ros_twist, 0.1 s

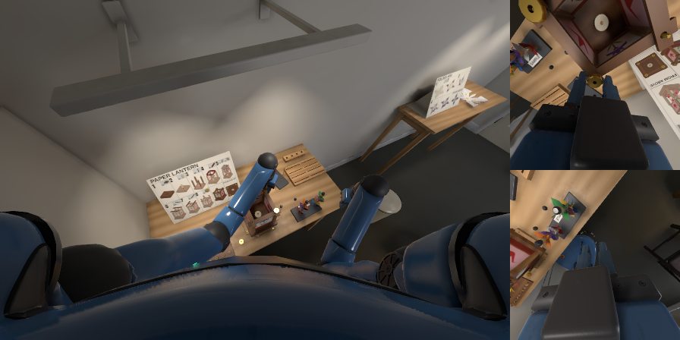R 369 -392 257, 9 -6 -99, -22 -98 3, 18. L 470 -48 213, 0 0 -100, 37 93 0, 33. Base. Camera 100 0 965, 54 0 -84, 0 -100 0

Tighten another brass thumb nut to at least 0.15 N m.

right_twist: {linear: {x: 0.000, y: 0.000, z: 0.000}, angular: {x: 0.00, y: 0.00, z: 0.00}}
right_gripper: {position: 0.018}
left_twist: {linear: {x: -0.004, y: 0.000, z: -0.002}, angular: {x: 0.00, y: 0.00, z: 1.92}}
left_gripper: {position: 0.033}
cmd_vel: {linear: {x: 0.000, y: 0.000}, angular: {z: 0.00}}
